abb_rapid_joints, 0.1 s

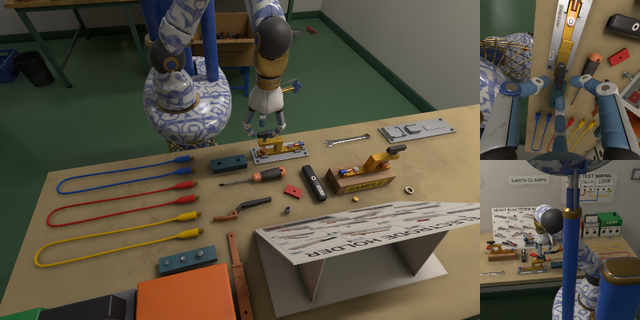R joints -101 34 -81 114 37 65 20, 363 238 125, 0 0 -100, 96 -27 1, 38, tips 0 -27 146, 23 13 146, -23 14 146. Torso joints 450. Base. Camera 812 68 583, -61 14 -78, 22 98 1
MoveAbsJ [-101.1,34.0,-81.1,114.4,37.3,64.8,19.8], vmax, fine, tool0;
g_MoveTo 37.6;
Set_thumb [0.0,-27.1,146.4];
Set_index [22.6,13.4,146.2];
Set_middle [-23.2,13.7,146.4];
Set_torso [449.9];
Set_base [0.0,0.0,0.0];

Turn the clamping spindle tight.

MoveAbsJ [-97.6,28.0,-74.4,112.7,30.4,62.5,-4.6], vmax, fine, tool0;
g_MoveTo 37.4;
Set_thumb [0.0,-26.4,146.7];
Set_index [22.5,13.0,146.3];
Set_middle [-23.7,13.9,146.4];
Set_base [0.1,0.0,0.0];
